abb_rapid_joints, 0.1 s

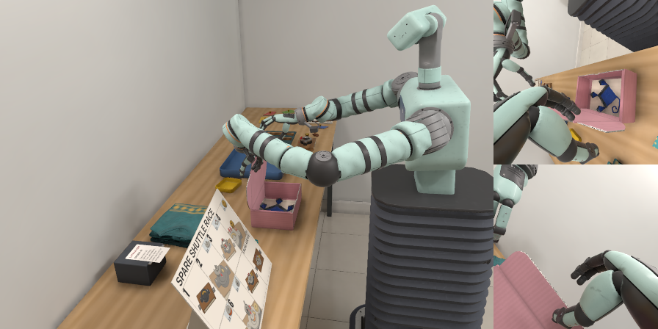R joints 66 32 -54 118 37 -104 99, 530 -4 305, 58 7 -81, 79 19 58, 48, tips 13 9 105, 18 69 105, 4 69 105. L joints 70 50 -46 73 138 -98 -65, 566 174 249, 36 -12 -93, 51 86 8, 47, tips 13 -10 104, 18 -69 105, 4 -69 105. Torso joints 289. Base. Camera 230 1379 821, 25 -88 -40, -97 -25 -6
T_ROB_R: MoveAbsJ [66.0,32.4,-54.0,117.7,37.4,-104.5,98.9], vmax, fine, tool0;
T_ROB_R: g_MoveTo 47.8;
T_ROB_R: Set_thumb [12.6,8.9,104.5];
T_ROB_R: Set_index [17.7,69.1,105.2];
T_ROB_R: Set_middle [3.5,69.4,104.9];
T_ROB_L: MoveAbsJ [70.3,50.2,-46.0,73.1,138.0,-98.4,-65.1], vmax, fine, tool0;
T_ROB_L: g_MoveTo 46.7;
T_ROB_L: Set_thumb [12.9,-9.7,104.3];
T_ROB_L: Set_index [17.6,-68.9,105.1];
T_ROB_L: Set_middle [3.9,-69.0,105.2];
Set_torso [289.3];
Set_base [0.0,0.0,0.0];

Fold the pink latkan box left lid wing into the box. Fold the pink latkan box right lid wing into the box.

T_ROB_R: MoveAbsJ [67.4,44.7,-55.0,120.8,40.7,-84.3,83.4], vmax, fine, tool0;
T_ROB_R: g_MoveTo 47.7;
T_ROB_R: Set_thumb [12.7,9.0,104.5];
T_ROB_R: Set_index [17.6,69.7,105.5];
T_ROB_R: Set_middle [3.5,69.5,104.9];
T_ROB_L: MoveAbsJ [70.2,50.2,-46.0,73.2,137.9,-98.4,-65.1], vmax, fine, tool0;
T_ROB_L: Set_thumb [12.9,-10.0,104.3];
T_ROB_L: Set_index [18.4,-69.3,105.1];
T_ROB_L: Set_middle [3.8,-69.6,105.3];
Set_base [0.0,0.2,0.0];
